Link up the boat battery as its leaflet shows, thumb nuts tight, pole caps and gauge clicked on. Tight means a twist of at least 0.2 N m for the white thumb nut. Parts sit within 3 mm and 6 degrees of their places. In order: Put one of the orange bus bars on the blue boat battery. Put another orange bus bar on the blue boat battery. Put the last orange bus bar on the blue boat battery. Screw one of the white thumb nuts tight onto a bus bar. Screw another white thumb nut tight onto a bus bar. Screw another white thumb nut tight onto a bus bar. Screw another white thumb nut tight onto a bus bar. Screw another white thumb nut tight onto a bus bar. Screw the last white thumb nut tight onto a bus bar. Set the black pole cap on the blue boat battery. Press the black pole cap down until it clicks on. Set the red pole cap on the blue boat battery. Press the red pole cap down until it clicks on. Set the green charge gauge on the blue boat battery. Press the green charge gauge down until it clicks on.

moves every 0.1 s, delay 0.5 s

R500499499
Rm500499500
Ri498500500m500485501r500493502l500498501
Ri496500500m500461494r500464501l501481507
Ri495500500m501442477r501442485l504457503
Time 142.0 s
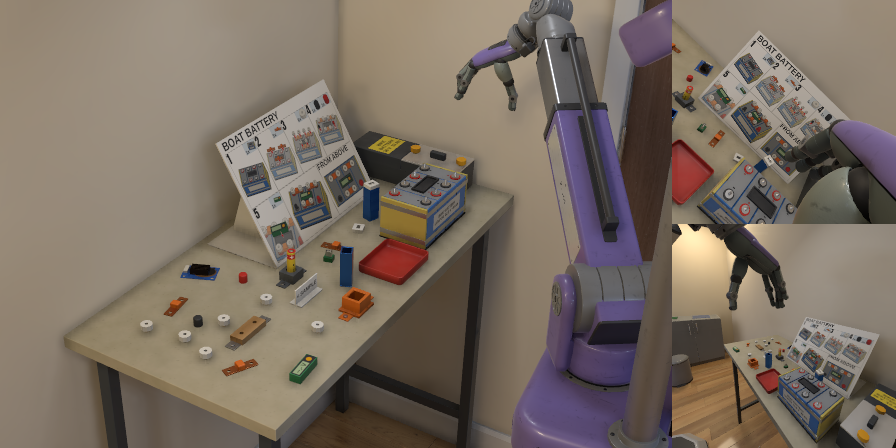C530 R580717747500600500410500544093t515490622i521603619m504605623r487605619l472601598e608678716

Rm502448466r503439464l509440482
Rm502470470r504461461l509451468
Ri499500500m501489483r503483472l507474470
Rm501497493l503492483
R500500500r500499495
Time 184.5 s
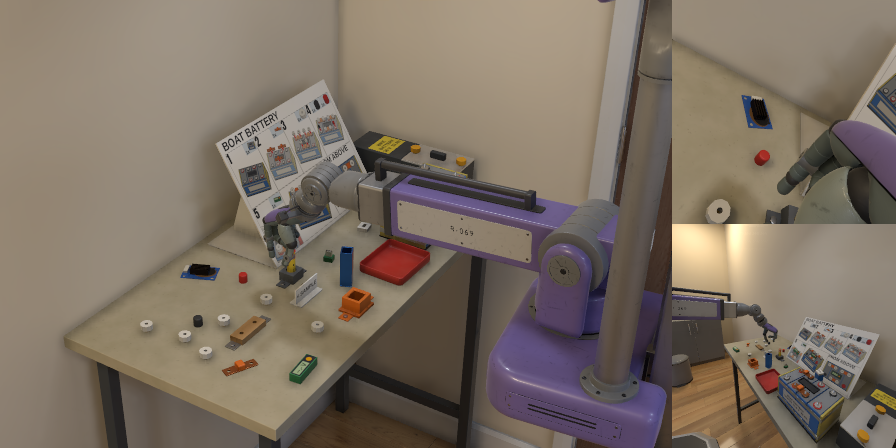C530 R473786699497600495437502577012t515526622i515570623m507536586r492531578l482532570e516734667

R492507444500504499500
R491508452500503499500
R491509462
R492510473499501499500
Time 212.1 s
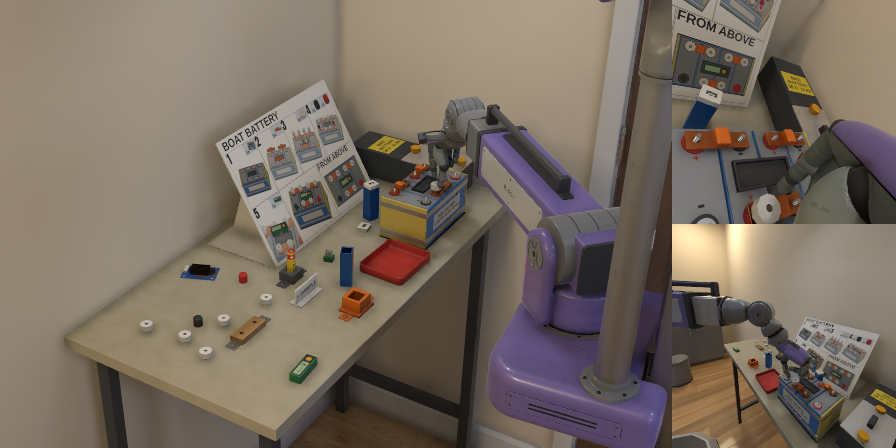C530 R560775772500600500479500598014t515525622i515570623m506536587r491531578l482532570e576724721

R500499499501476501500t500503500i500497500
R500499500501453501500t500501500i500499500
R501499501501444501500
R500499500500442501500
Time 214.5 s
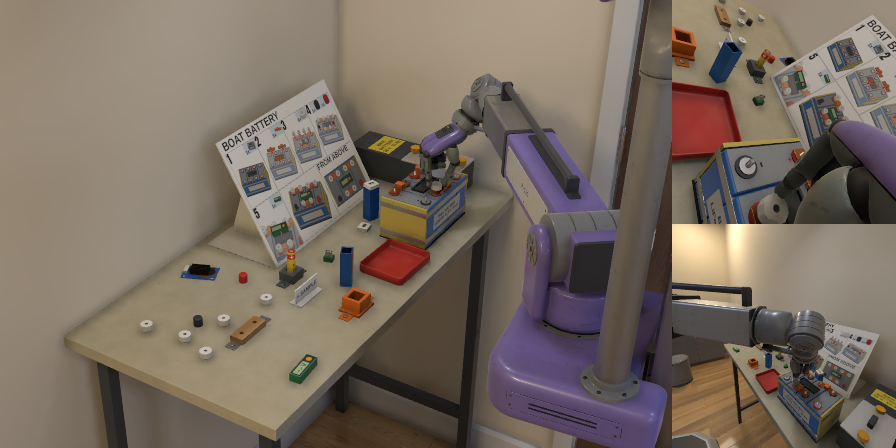C530 R560777772499600499400500506004t514530622i516565623m507533579r492529571l484530562e591727750

R500498500502556500500
R500498500501554499500
R500499500501555499500m500500498r500501498
R500499499501557499500
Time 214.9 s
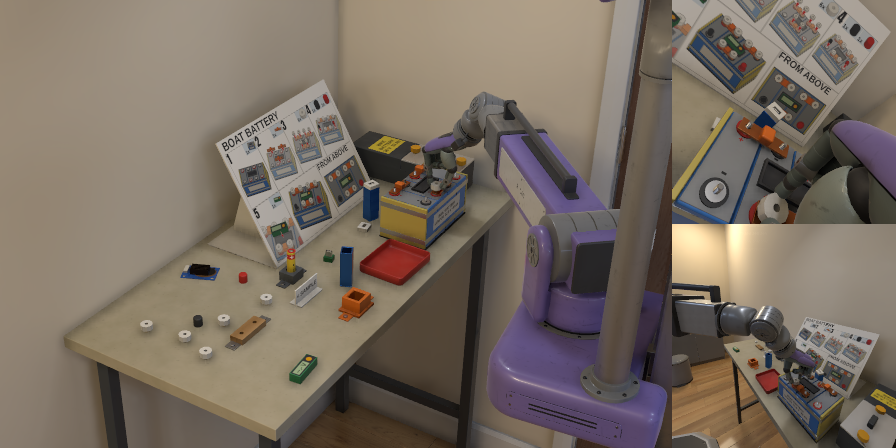C530 R560777772499600499440500580003t514530621i515564623m507532574r492528567l483530558e585727728

R500499499500558499500
R499499500499559499500
R499499500499559499500
R500499500499558498500
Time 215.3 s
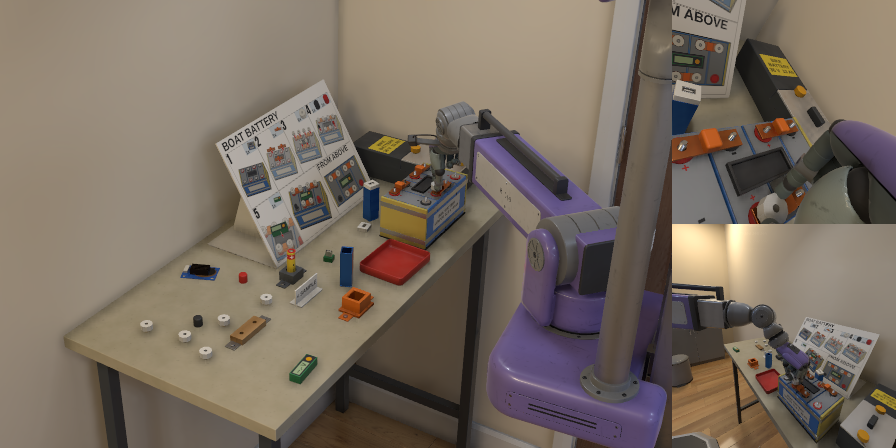C530 R560777772499600500519500598003t514530622i515564622m507532571r492528566l484531557e568727720

R499499500499559499500
R499499500499559500500i501491498r499500498
R500499500499543500500t502506498i501495499r500500499
R500498500498519499500t500499500i500499500r501500500
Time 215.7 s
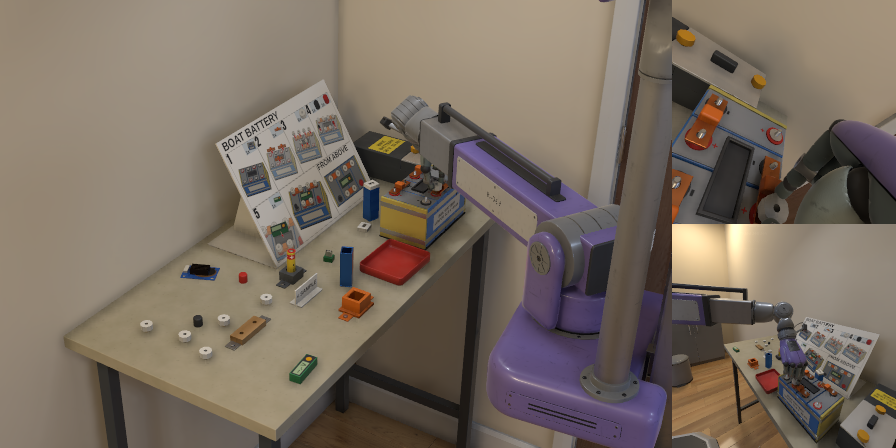C530 R560777772499600501587501549003t514530622i515564622m507532570r492529565l484531557e550727732

R500497500i500499500r501500500
Rt501499500i500499500r499500500
R500498499500500500500t501499500i500499500r499500500
Rt500498500i500501500
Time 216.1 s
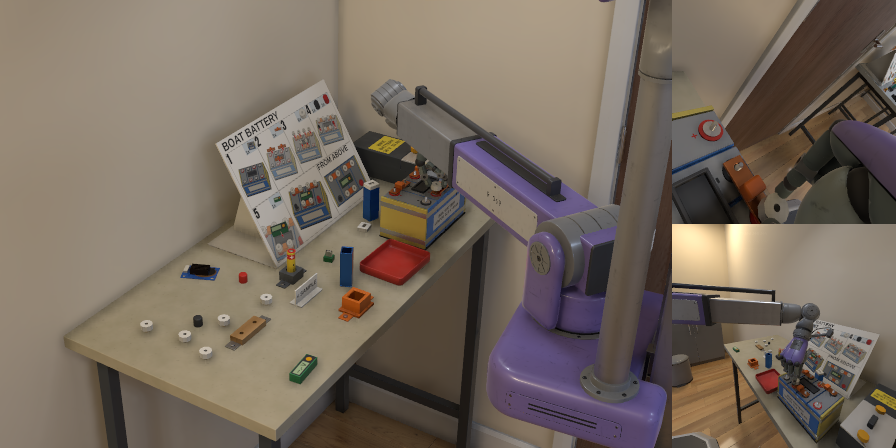C530 R560777772499600501596501473003t514531621i515565623m507532570r492529565l484531557e543727752

Rt500496500i500503500
R500499500500493500500t500497500i500504500r500500499
R500499499500471500500m500500501r500501500l500500501
R500498499500452500500m500500503r499501505l500499504
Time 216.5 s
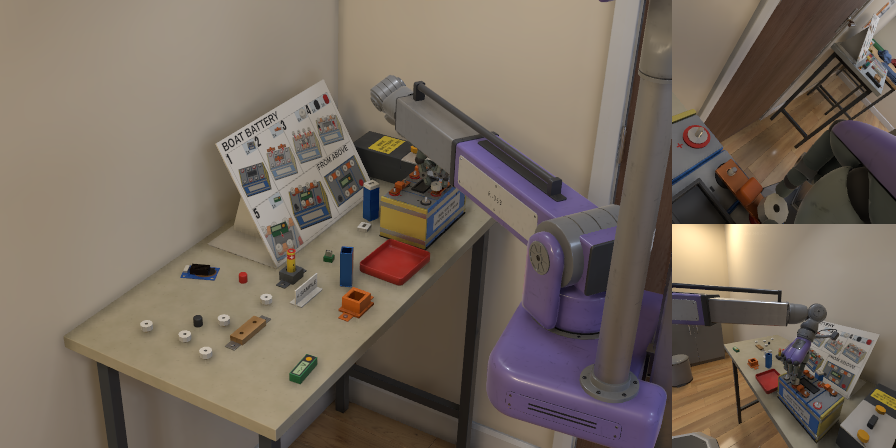C530 R560777772500600500595500469006t515529622i515566623m507532570r492529566l484531557e543726754

R501498498501445500500i499500500m500502510r499501506l499500508
R501498498501443500500m500501507r499501506l499500506
R501498499501442499500i500499500m499503511r500502505l499502508
R501498500502442500500r500501503
R501499499501443501500m499503507r500501503l500501506
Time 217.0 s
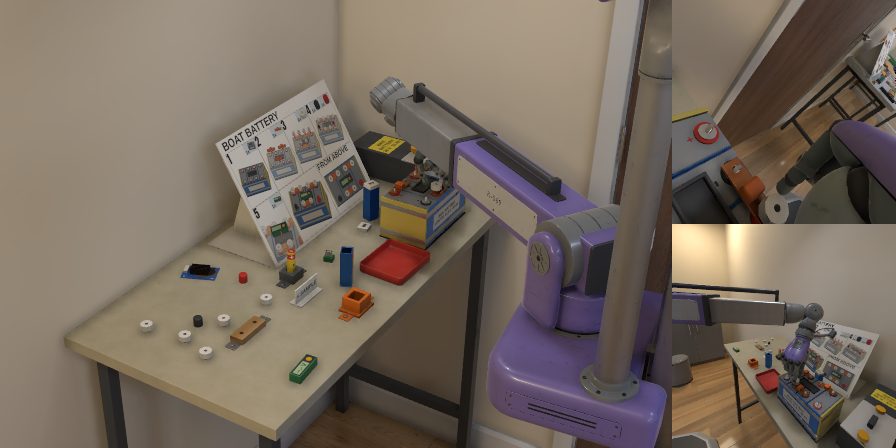C530 R560777772500600499600500498011t514526622i515570623m507532570r492529566l484531557e544726744

R501499499501443500500m500501503r500500502
R501499500502444501500m500501502r500500502l500501502
R501499500502444501500l500501501
R501499500501445501500
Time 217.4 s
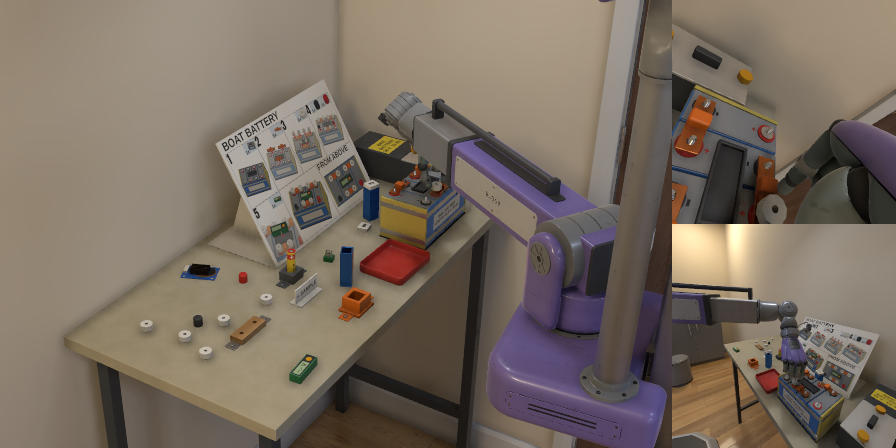C530 R560776772501600499567500574011t514526622i515570623m506534581r492531574l482531566e557726725

R501499500500445501500l500500501
R501499500500445501500
R500499500500442501500
R500499500499442501500
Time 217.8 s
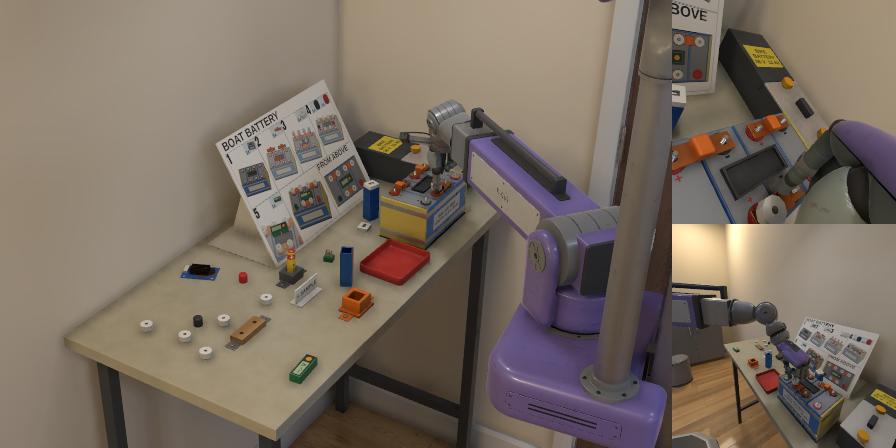C530 R560777772501600500490500599012t514526622i515569623m506536586r492531578l482532570e576726721

R500499500499443501500
R500499500499442501500
R500500500498442500500t501501501i500496500
R500501500499442500500t501504500i501493499
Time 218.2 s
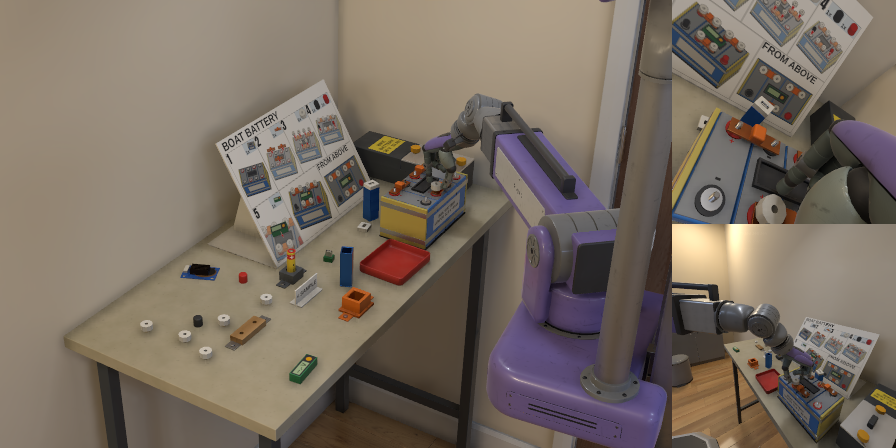C530 R560777772501600501419500559012t514526622i515569623m506536586r492531578l482532570e589726736

R500501500499445500500
R500501500499462499500t500505500i500501500
R500500500499482499500t500504500i500503500
R501499499499492500500t500503499i500498500r500500499l501500500
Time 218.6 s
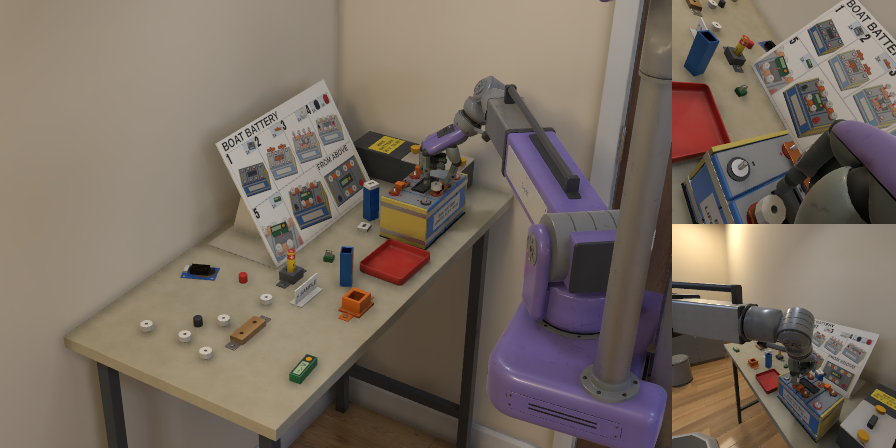C530 R560777772500600501402500478012t514526622i515569623m506536586r492531578l482532571e588726759

R500500499499500500500t501508497i501491499m500499496r500499496l501500497
R500500499499523500500t501512496i502487498m500498496l502499496
R500499499500546500500m500498496r500499496
R501499499500557501500t501514496i501487497m501498496r500499496l502499496
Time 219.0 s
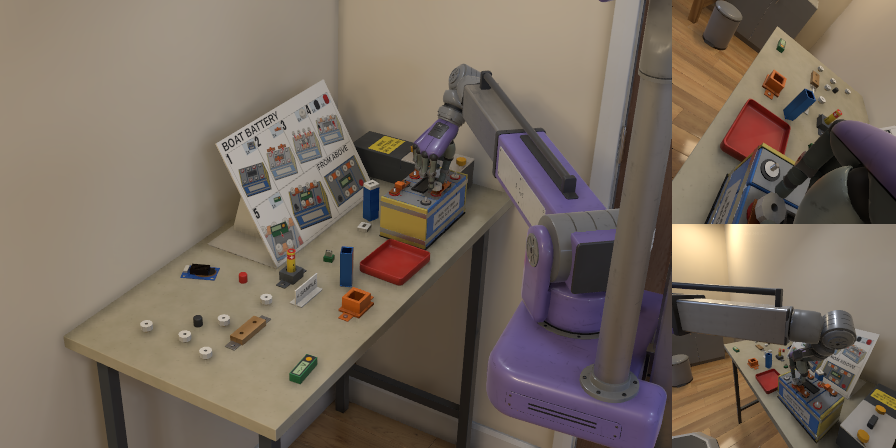C530 R560777772500600501436500423007t515529622i516567623m506536586r492531578l482532571e579727771

R501499499500559501500m501498496r500499496l501499496
R500499499500559501500t503515495m500499496r500499496l501499496
R500499499501559500500m500499496r500499496l501499496
R500499499501559500500t503514495m500499496r500499496l501500497
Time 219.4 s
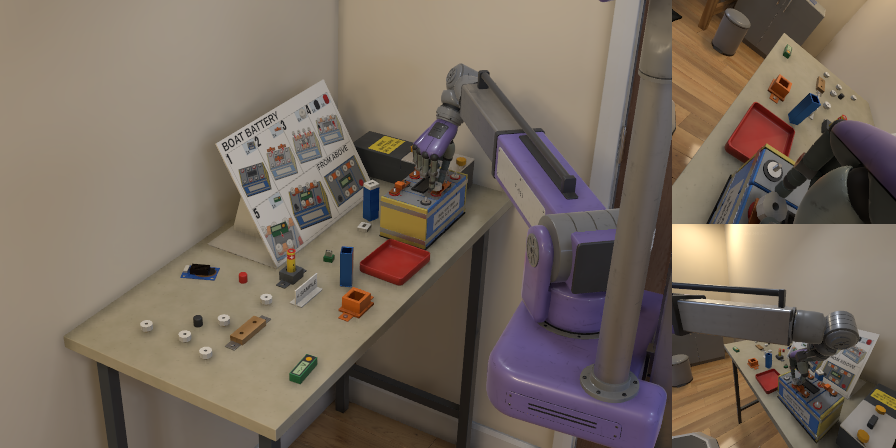C530 R560777772500600500423500436004t515531621i516565623m506535583r492530575l483532567e585727766

R499499500502558500500t503514496m500499496r500499496l501500497
R499499500502556500500m500499496r500499496
R499498500502555500500
R500499500502554500500m500500497r500500497l500501499
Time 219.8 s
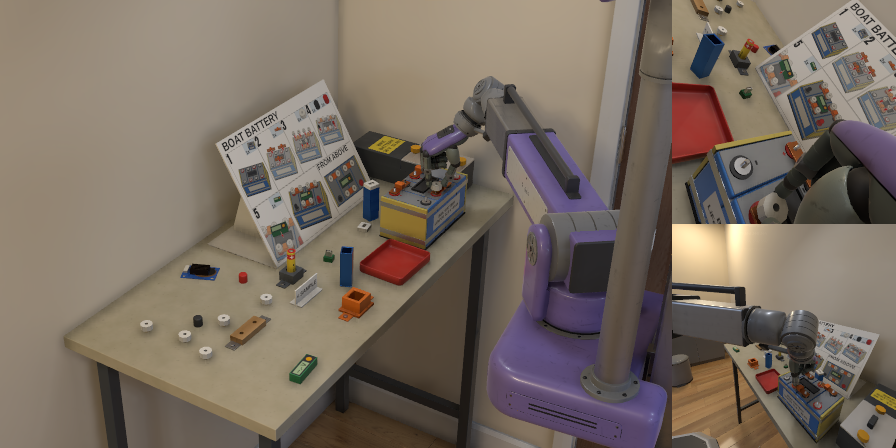C530 R560777772500600499402500519003t514531622i515565623m507533579r492529571l483530562e591727743

R500499500502554500500
R499499500501555500500
R499499500500556499500m500500498r500500497l500500499
R499499500500558499500
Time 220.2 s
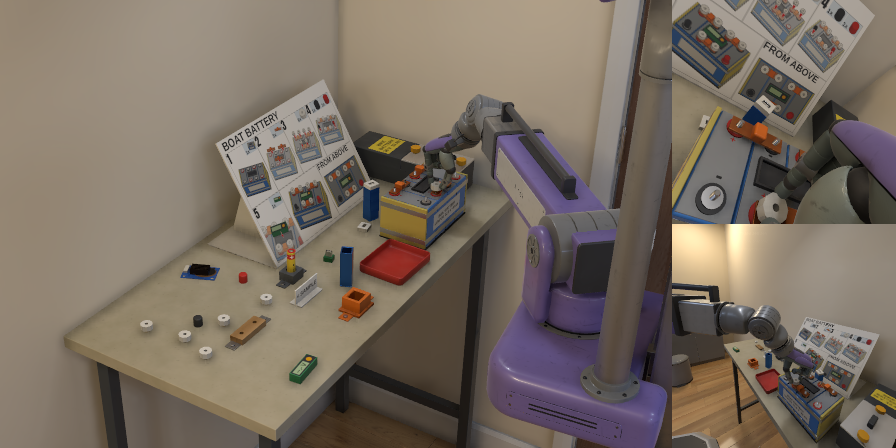C530 R560777772500600499450500586003t515531622i515564622m507532574r492528568l484530559e581727724

R499499500500559499500
R499499500500559499500
R500499501499559499500
R500500501499559499500
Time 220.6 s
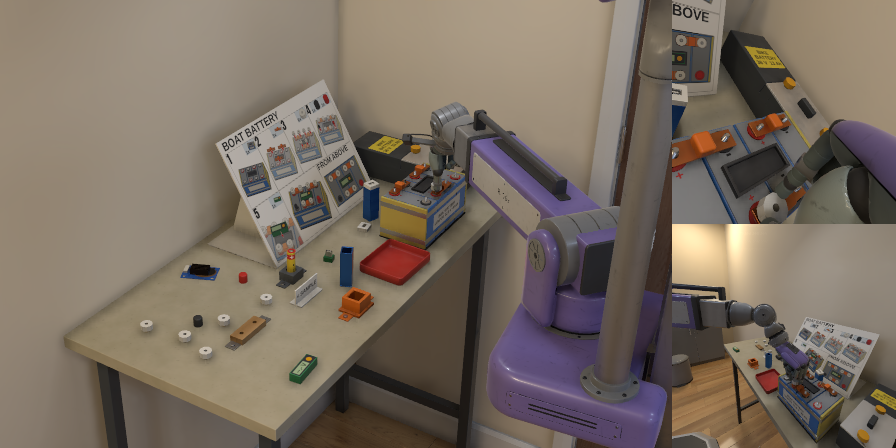C530 R560777772499600500529500596003t514531622i515565623m507532572r492528566l483531557e563727722

R500500501499559499500
R500499500499543500500t502506498i501494499
R500498500499519500500t500499500i500499500r500500501
R501497500i501500500r500500501
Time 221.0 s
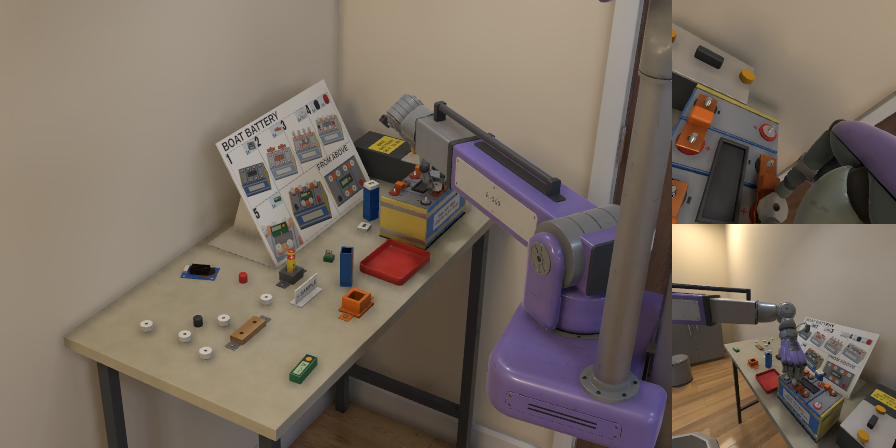C530 R560777772499600501592501539003t514531622i515565623m507532570r492528564l483531556e546727737

Rt500499500i500501500r500500499
Rr500500499
Rt501499500i500502500
Rt501498500i500502500
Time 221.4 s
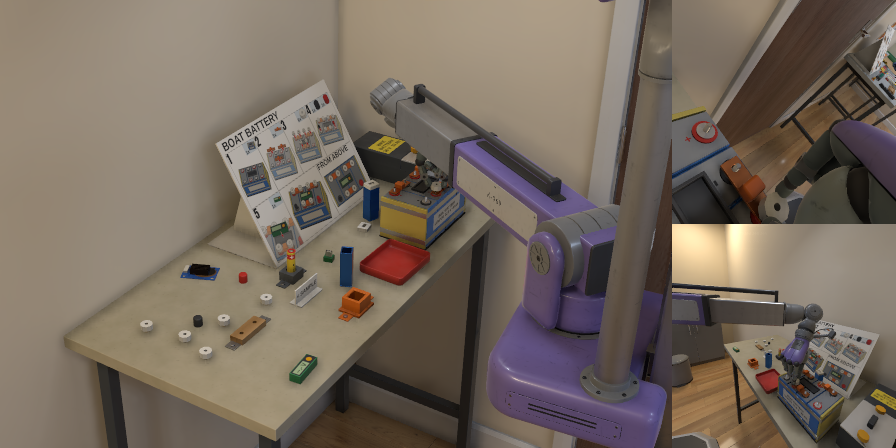C530 R560777772500600501596501470003t514531622i515566623m507532570r492528564l483531556e543727754

R500499499500494500500
R500498499500473500500t500497500m500500503r500500503l500500503
R500498499500454499500m500501507r499501506l500500508
R501498499500445499500t500498500m500500509l500500507
R500498499501442500500m500503510r499503507l499501509
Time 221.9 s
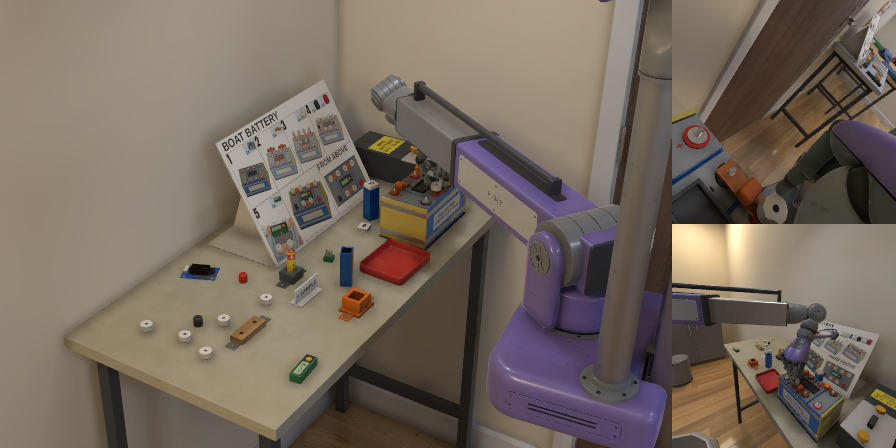C530 R560777772500600500595500469006t514529622i516568623m507532570r493528565l483530556e543726754

R500498499501442500500
R501499499502442500500m499503506r500502505l500501505
R501499499502443501500m499502505r500501503l500502504
R501498499501442501500l500501502
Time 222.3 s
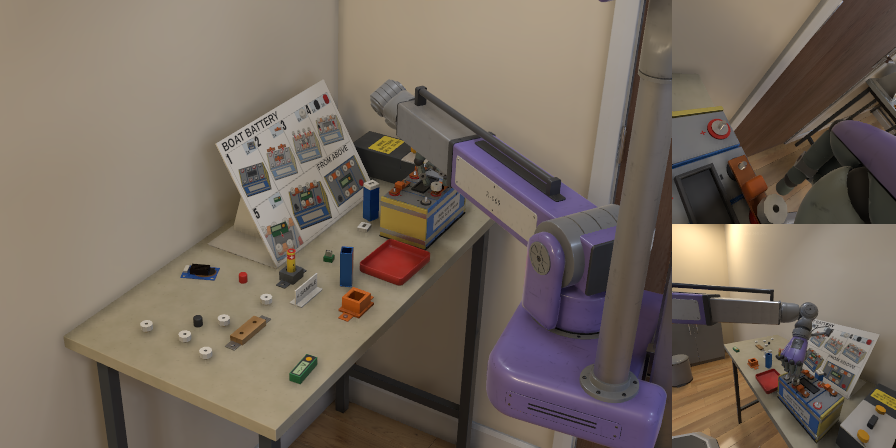C530 R560777772500600499599500516010t514526622i516569623m507533575r492528569l483530561e545726739

R501498500501443500500i499501500r500500501l500501502
R501499500502445501500
R501499500501445501500
R501499500501445501500
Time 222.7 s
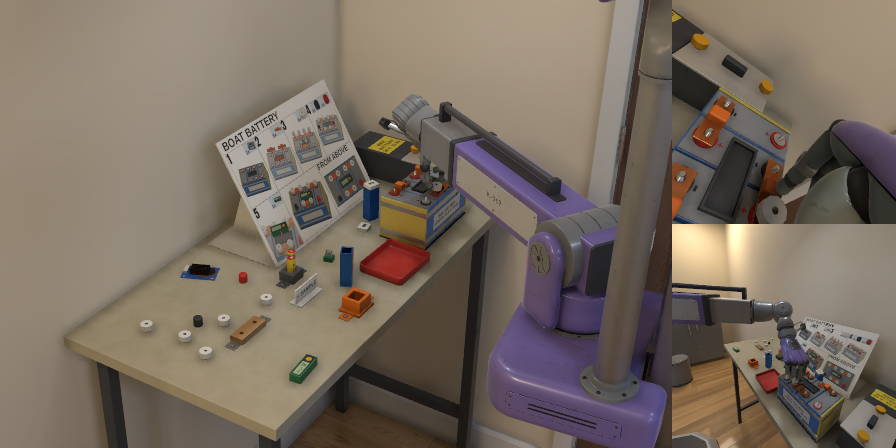C530 R560777772500600500553500585012t514526622i516569623m506535584r492531576l482531568e561726722

R501499500500444501500
R501499500499443501500
R500499501499443501500
R500499501499443501500
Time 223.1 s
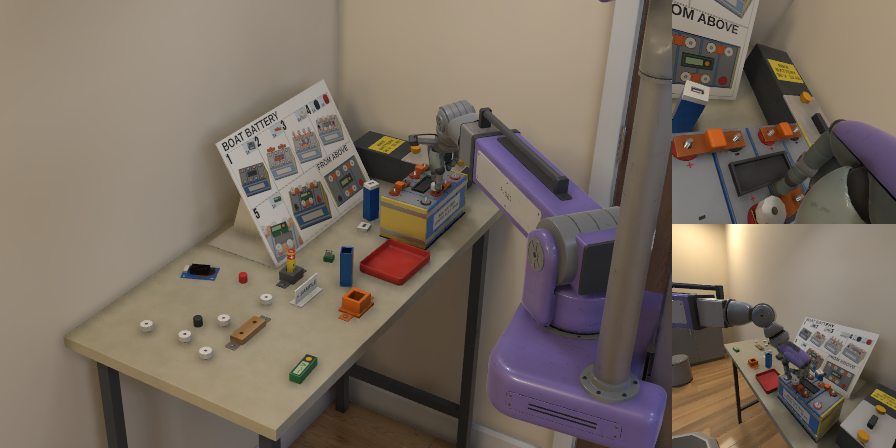C530 R560777772501600500472500596013t514526622i515570623m506536587r492531578l482532570e580726723

R501499500499443501500
R500500500499442501500t501502500i501496500
R500501500499442500500t500505500i501493499
R500501500499445499500i501493499
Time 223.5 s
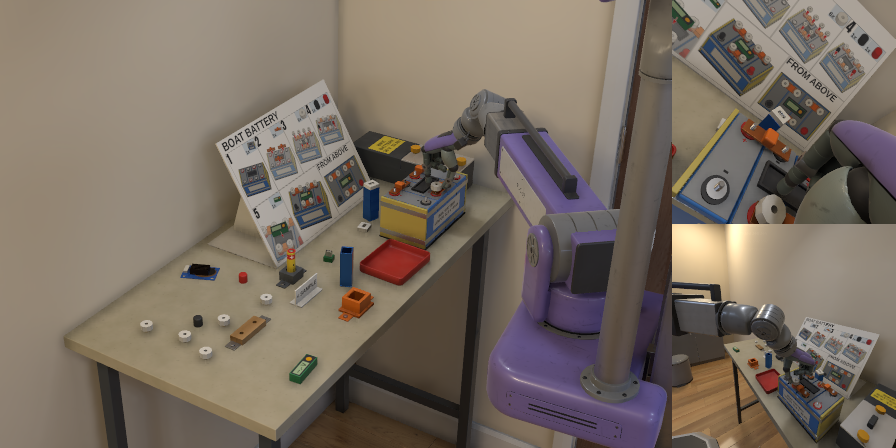C530 R560777772501600501409500542013t514526622i515570623m506536587r492531578l482532570e590726741

R500501499499462499500t500505500i500499500
R500500499499480500500t500502499
R501500499499492500500t501506498i501494499m500499498r500499498l501500499
R500500499499498500500t501511496i502488498m501498496r500499496l501499496
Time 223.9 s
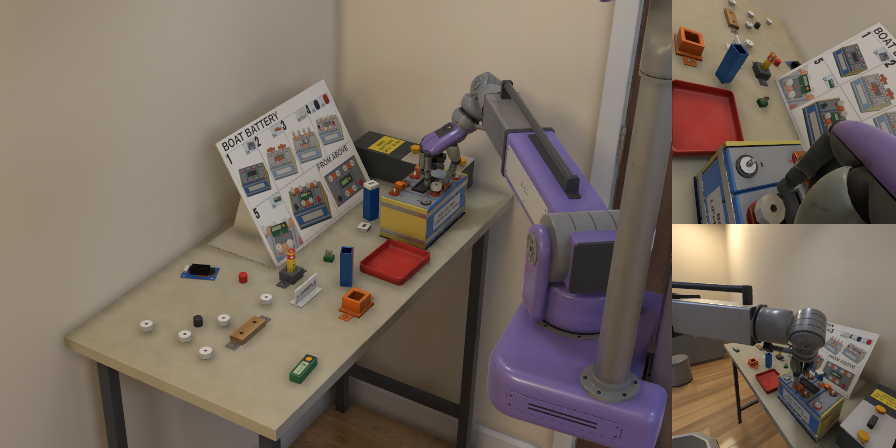C530 R560777772500600501409500458011t515526622i515568623m506536587r492531578l482532570e586726764

R500500499499520500500t501512496i502486497l502499496
R500499499499544500500t501512496i502486497m500498496r500499496l502499496
R501499499500556500500t503513496i502486497m500498496r500499496l502500496
R501500499500559500500m500498496r500499496l501499496
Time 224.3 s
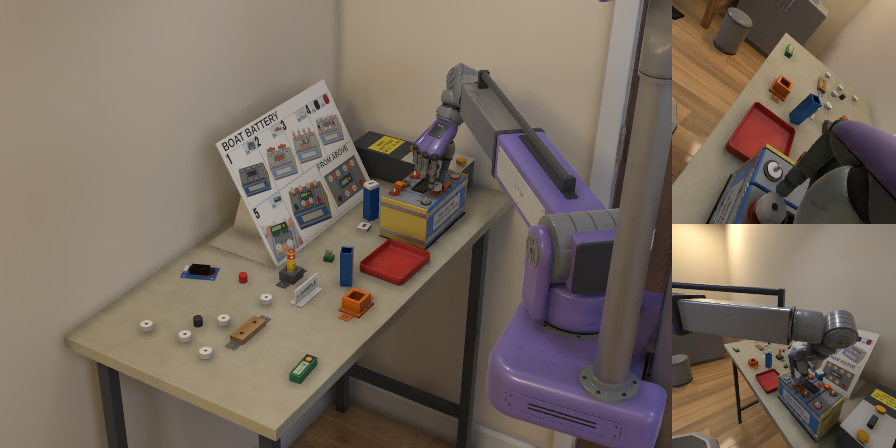C530 R560777772499600501438500421007t515530622i515567623m506536587r492531578l482532570e579727771

R500500499501559501500m500499496r500499496l501499496
R500499499501559501500m500499496r500499496l500499496
R500499499501559501500m500499496r500499496
R499499499502559501500t504514496m500499496r500499496
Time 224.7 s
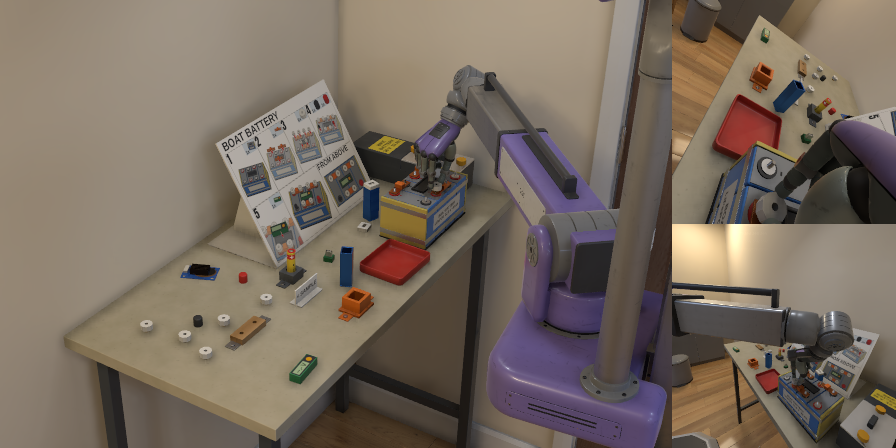C530 R560777772500600499412500453004t513531621i516565623m507534582r492530574l483531565e587727761

R499499499502557500500i501488497m500499496r500499496l500501499
R499499499501555500500
R499499500502554500500m500500497r500500497l500501499
R499499500502554500500
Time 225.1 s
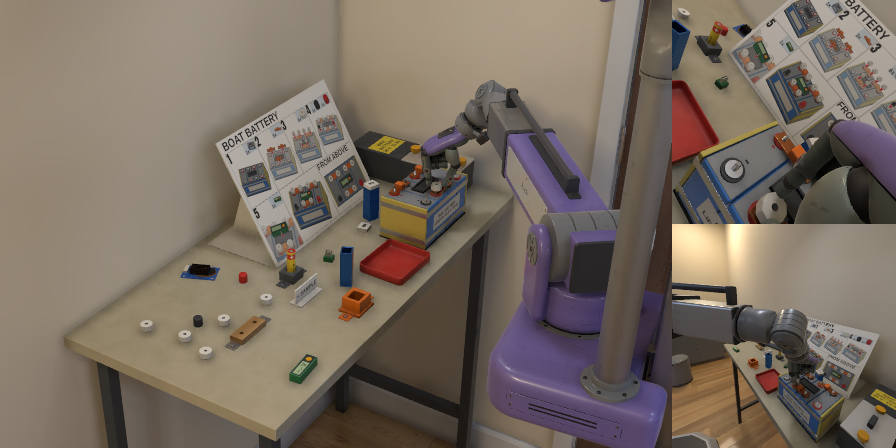C530 R560777772500600499407500537003t514530622i516564623m507532577r492529570l484530560e590727738

R499499500501555500500
R499499500500558499500t505514495m500501498r500501498
R499499500500559499500
R499500500501559499500
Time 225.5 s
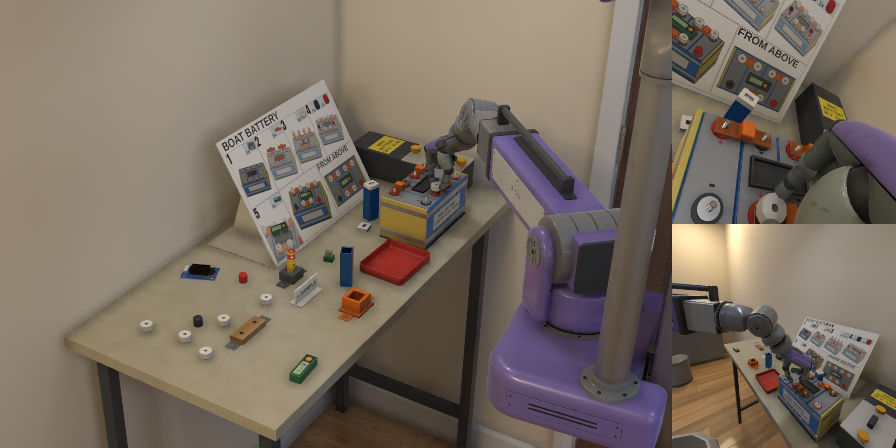C530 R560777772499600500466500594003t514530622i515564622m507531573r492528566l483531558e577727722

R499500501500559499500
R499500501500559499500
R499500501499559499500
R499500501499560500500
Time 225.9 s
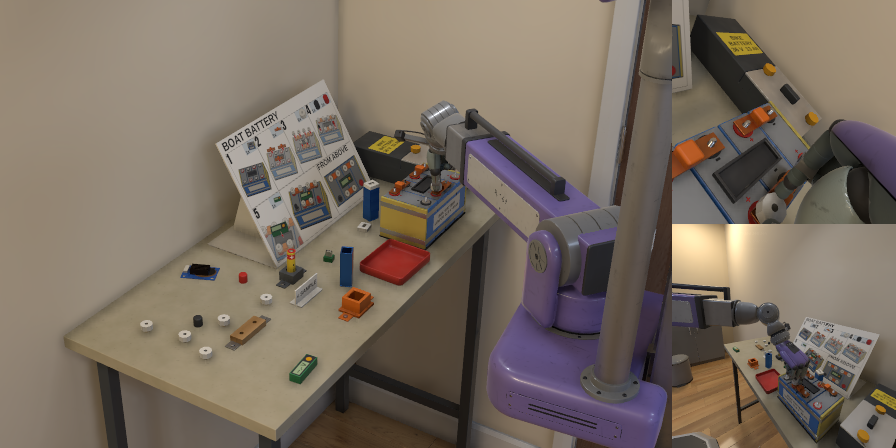C530 R560777772499600500547501588003t514531622i515565622m507532571r492528565l483531557e558727724

R500499502499546500500t502507498i501493499
R500498502499522500500t500499500i500499500r500500501
R501498501i500499500r500500501
Rt500498500i500499500r500500499
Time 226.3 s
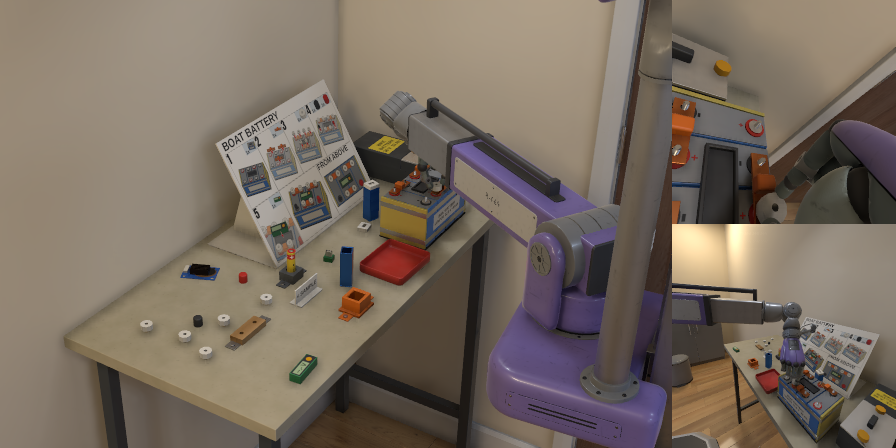C530 R560777772500600501598500521003t514531621i515565622m507533570r492529564l483531557e544727742

Ri500501500r500500499
Rt500498500
hold
R500498499500491500500
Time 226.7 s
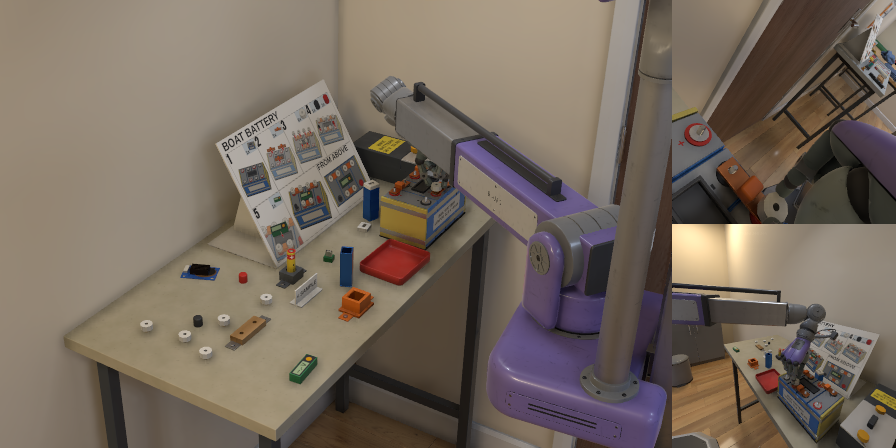C530 R560777772500600500595500469004t514531621i515566623m507533570r492529565l483531557e543727754

R500497499500469499500i500500499
R500497499501451499500
R500498498501444500500m500500501r500500501
R501498498501443500500t501498500i500501500m500502505r499500503l500500502
R501498499501443500500i500501501m500501510r499501509l500500509
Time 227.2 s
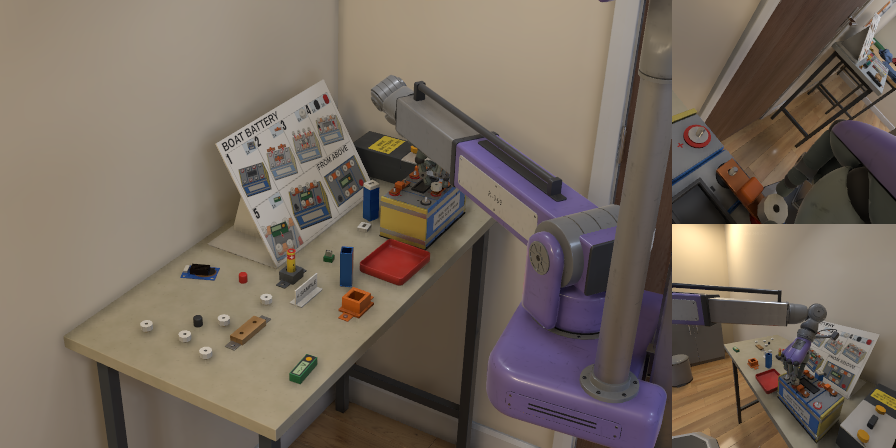C530 R560777772500600500596500471007t514528621i515568623m507533570r493529565l483531557e543726753

R501499500501443500500i500502501m500500510l500500506
R501499500502443500500t501499501m499502509l499501509
R501499500502443501500r500502504
R501498499501444501500m500503505r500501503l500501506
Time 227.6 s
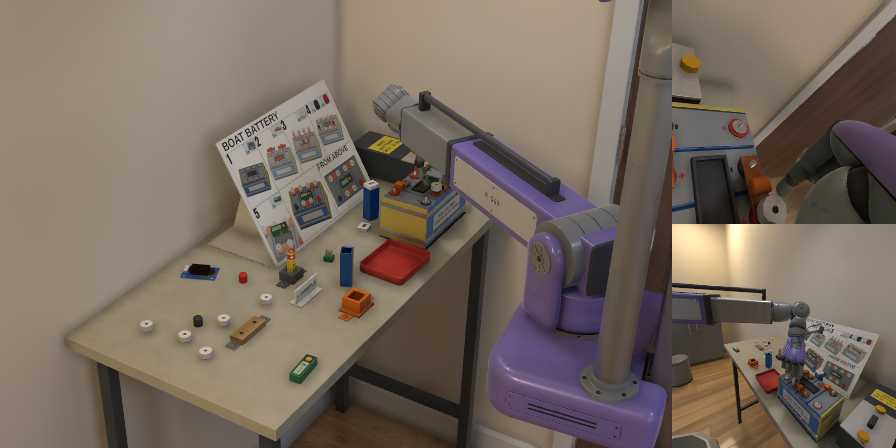C530 R560777772500600499591500541008t514528621i515567622m507533571r493529565l483531557e549726733

R501498500501444501500r500501503l500501502
R501499500501444501500l500501502
R501499500501445501500m500500501
R501499500500444501500
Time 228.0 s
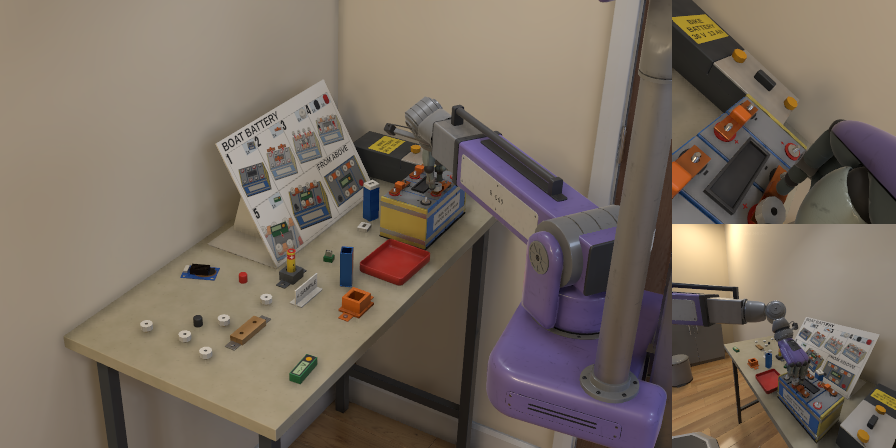C530 R560776772501600500529500596012t515526622i515569623m506534582r492530574l482531566e567726721

R500499500499443501500
R500500500499443501500
R500500500499443501500
R501499500499443501500
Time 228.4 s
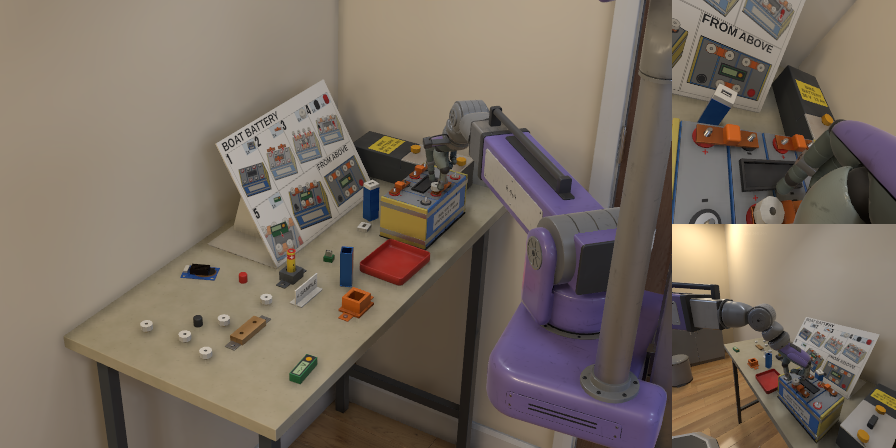C530 R560776772501600501449500586013t515525622i515569623m507536586r492531578l482532570e584726727

R500499500498443500500t500503500i500498500
R500501500498442500500t500506500i500495500
R500502500499447500500
R500501500499465500500t500505499i501495499
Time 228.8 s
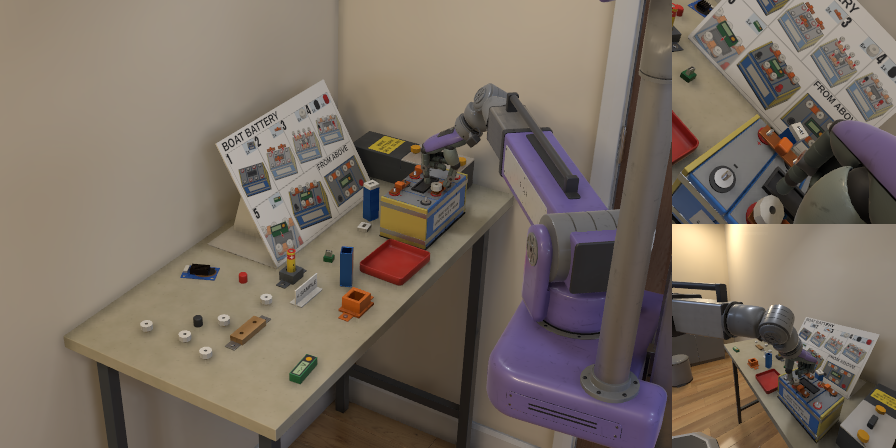C530 R560776772500600501402500517013t515525622i515569623m507536586r492531578l482532570e591726748

R500500499499483499500i500497500
R500500499499493499500t500508497i501491498m500499497r500499497l501499498
R500499499499502500500t501512495i502486497m500498496r500499496l502499496
R500499499500525500500t501512496m500498496r500499496
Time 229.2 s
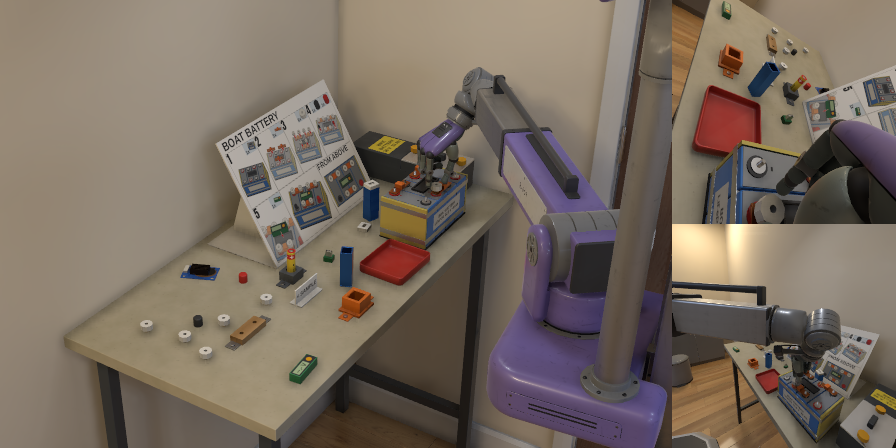C530 R560777772499600501422500438008t515529622i515567623m507536586r492531578l482532570e582726769

R501499499500547500500m500498496r500499496l502499496
R501500499500558501500m500498496r500499496l501499496
R500500500500560501500t501506498i500494499m500499496r500499496l501499496
R500500500500559501500m500499496r500499496
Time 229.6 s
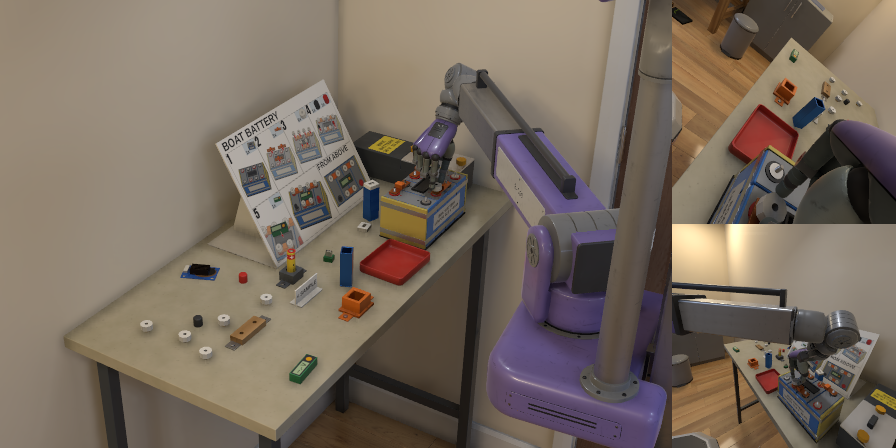C530 R560777772500600500439500421005t516531622i515565623m507536585r492531577l482532569e579727772

R500500499501559501500
R500499499502558500500m500500498r500500498l500501500
R500499500502558500500
R500499500501557500500
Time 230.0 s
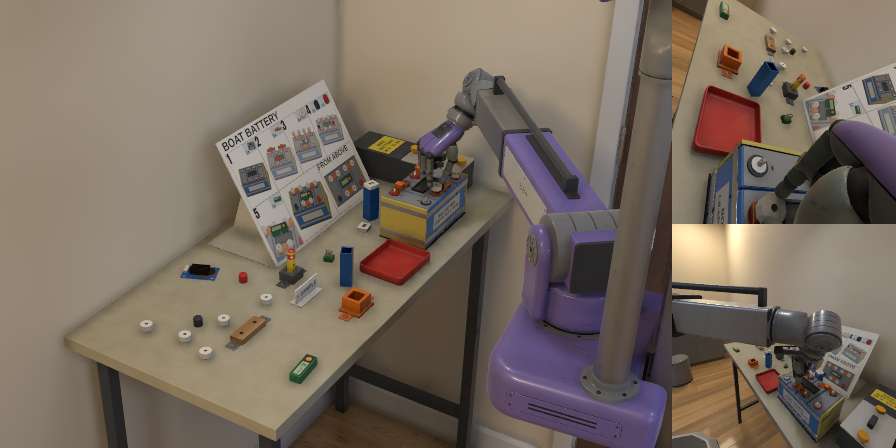C530 R560777772500600499403500477003t514531621i516564622m507533580r492529572l483531563e590727755

R500499500501556500500t503507498i501495499m500500501l500500502
R500499500502555500500
R500499500502554499500
R499499500501556499500
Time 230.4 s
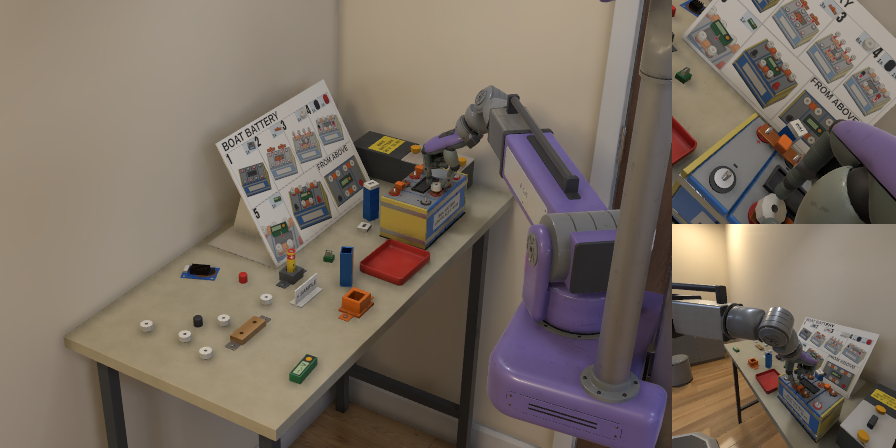C530 R560777772500600500420500560003t514531621i515564622m507533577r492529570l483531561e587727731

R499499500500557499500
R499500500500559499500
R499500500500559499500
R499499500500559499500
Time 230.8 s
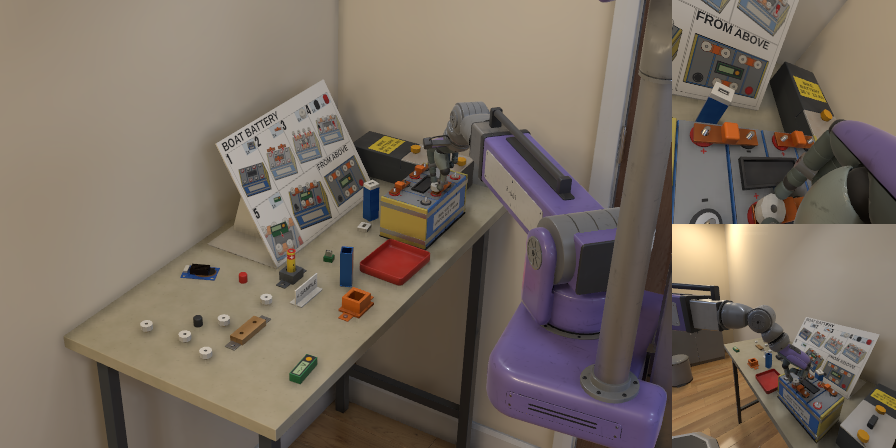C530 R560777772499600500489500599003t515531621i516564622m507533577r492529570l483531562e572727720

R499499501500559499500
R499500501499559499500
R500501501499558500500t502505499i500495499
R500499501499542500500t501502500i500497500
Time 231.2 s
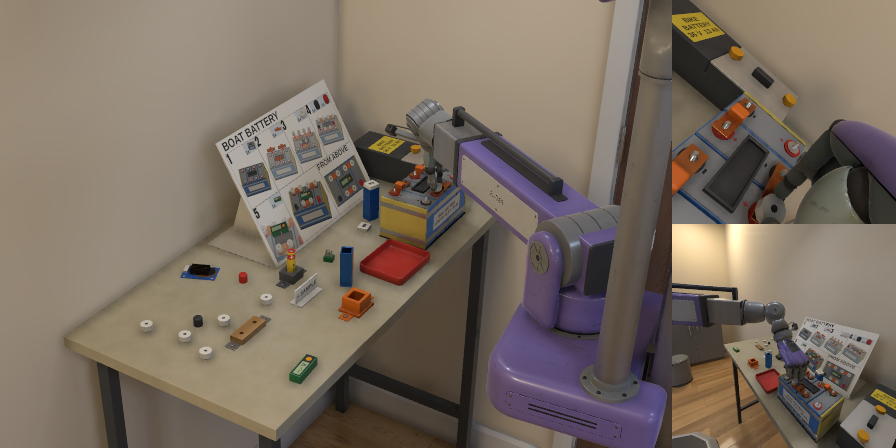C530 R560777772499600500568500573003t515531621i516564622m507533577r492529570l483531562e553727728

R500498501t500499500i500499500r499500500l500500499
Ri501500500r499500500l500500499
R500499499t500498500r501500500l500500501
Ri500501500r501500500l500500501
